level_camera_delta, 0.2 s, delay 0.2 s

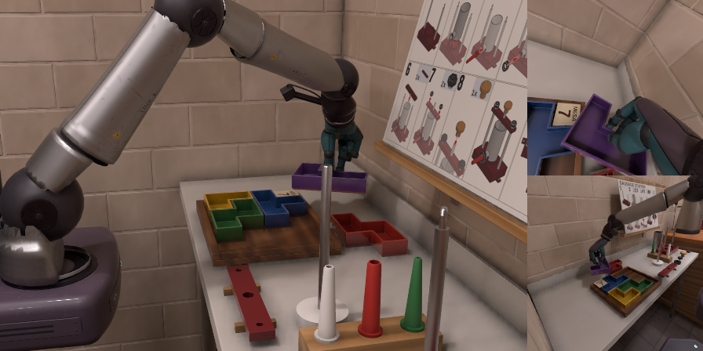R 142 356 1184, -8 100 -3, 32 6 95, 0, tips 14 38 124, 25 50 125, 1 52 124, -10 36 62, -22 41 51. Base. Camera 457, 0 29 96, 100 0 0

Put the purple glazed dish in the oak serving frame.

R474501459500424501500t504532484i493484492m504487493r500500500l500500500 B500500500
